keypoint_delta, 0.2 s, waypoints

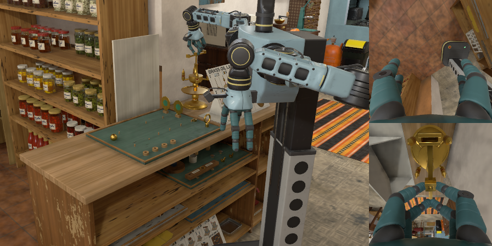R 83 432 2169, 21 94 26, -75 -1 66, 13, tips 18 -14 130, 19 15 130, -19 5 126, -19 -5 126. L 143 416 956, 0 100 0, -16 0 99, 112, tips 19 66 131, 19 -66 131, -19 -66 131, -19 66 131. Base. Camera 751, 1 37 93, 100 -1 0

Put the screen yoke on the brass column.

R501529500489500508508500491t500525487i500460471m500472480r500528480 L500500500 B500500500
